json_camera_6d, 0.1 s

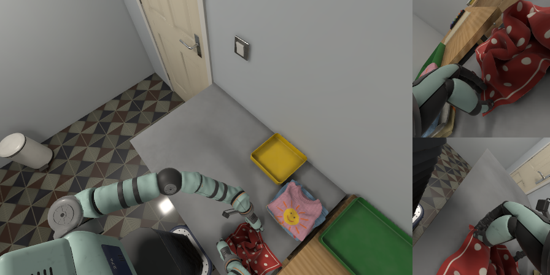R 71 467 823, 10 45 89, -43 -78 45, 0, tips 12 37 103, 15 48 105, 4 46 104. L 208 389 874, 14 49 86, -69 -57 44, 23, tips 13 -22 103, 18 -56 105, 3 -59 105. Base. Camera 983, -11 -47 -88
{"right": {"position": [0.071, 0.467, 0.823], "rotation": [-0.899, 0.423, -0.115, -0.427, -0.784, 0.450], "gripper": 0.000, "thumb": [0.012, 0.037, 0.103], "index": [0.015, 0.048, 0.105], "middle": [0.004, 0.046, 0.104]}, "left": {"position": [0.208, 0.389, 0.874], "rotation": [-0.708, 0.658, -0.259, -0.692, -0.570, 0.442], "gripper": 0.023, "thumb": [0.013, -0.022, 0.103], "index": [0.018, -0.056, 0.105], "middle": [0.003, -0.059, 0.105]}, "base": [0.000, 0.000, 0.000]}

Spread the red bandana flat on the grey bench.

{"right": {"position": [0.071, 0.467, 0.823], "rotation": [-0.899, 0.423, -0.115, -0.427, -0.784, 0.450], "gripper": 0.000, "thumb": [0.016, 0.058, 0.091], "index": [0.017, 0.031, 0.097], "middle": [0.004, 0.039, 0.101]}, "left": {"position": [0.208, 0.390, 0.875], "rotation": [-0.708, 0.657, -0.259, -0.691, -0.568, 0.447], "gripper": 0.013, "thumb": [0.014, -0.030, 0.102], "index": [0.018, -0.051, 0.104], "middle": [0.003, -0.056, 0.104]}, "base": [0.000, 0.000, 0.000]}
